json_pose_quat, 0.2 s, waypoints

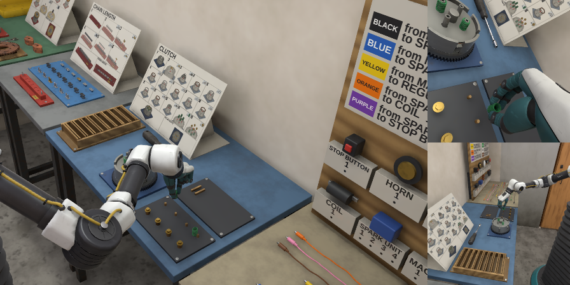R 442 -497 949, -1 -7 -100, 99 10 -1, 8, tips 15 35 125, 24 58 125, 6 57 125, -10 43 56, -22 42 51. Base. Camera -544 -845 1852, 80 20 -57, 28 -96 7
{"arm": {"position": [0.442, -0.497, 0.949], "rotation": [0.022, 0.669, 0.743, -0.028], "gripper": 0.008, "thumb": [0.015, 0.035, 0.125], "index": [0.024, 0.058, 0.125], "middle": [0.006, 0.057, 0.125], "ring": [-0.010, 0.043, 0.056], "little": [-0.022, 0.042, 0.051]}, "base": [0.000, 0.000, 0.000]}

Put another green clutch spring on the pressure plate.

{"arm": {"position": [0.466, -0.468, 0.958], "rotation": [0.031, 0.758, 0.650, -0.045], "gripper": 0.000, "thumb": [0.017, 0.044, 0.122], "index": [0.023, 0.053, 0.124], "middle": [0.006, 0.053, 0.123], "little": [-0.021, 0.042, 0.051]}}
